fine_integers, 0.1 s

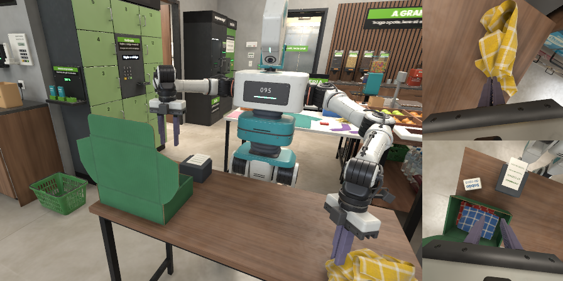R 491 -286 222, 0 0 -100, -19 98 0, 45. L 618 337 39, 7 1 -100, 81 59 6, 3. Base. Camera 1186 205 558, -85 -38 -36, -42 91 2
49135,-28628,22172,3011,-31239,-21,4490,61779,33710,3868,13968,27464,589,303,0,0,0

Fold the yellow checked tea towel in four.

49137,-28627,22173,3011,-31239,-21,4490,61779,33709,4168,13958,27472,589,594,-17,0,2
